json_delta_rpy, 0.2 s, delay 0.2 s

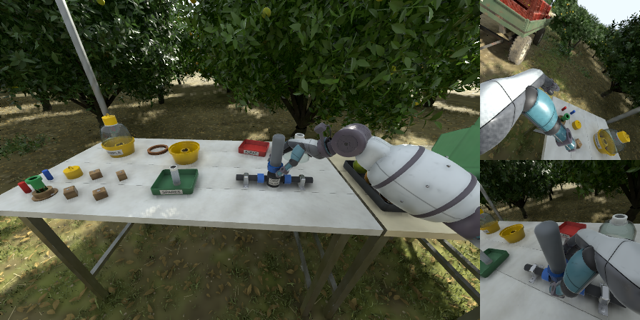R 798 -156 85, -4 66 -75, 100 6 0, 67, tips 22 14 153, 34 101 155, 9 102 154. L 550 590 297, 88 11 -45, 19 -97 14, 119, tips 21 14 152, 30 -130 154, 6 -130 154. Base. Head -1 30. Camera 271 -3 421, 86 -2 -51, -3 -100 0

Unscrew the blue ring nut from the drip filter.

{"right": {"position": {"x": -0.4, "y": 0.7, "z": 0.5}, "rotation": {"roll": 0.3, "pitch": -0.3, "yaw": -15.7}, "grip": 0.52, "thumb": {"thumb_x": -0.2, "thumb_y": 4.3, "thumb_z": 0.0}, "index": {"index_x": 0.0, "index_y": -3.8, "index_z": 0.0}, "middle": {"middle_x": 0.0, "middle_y": -3.8, "middle_z": 0.0}}}
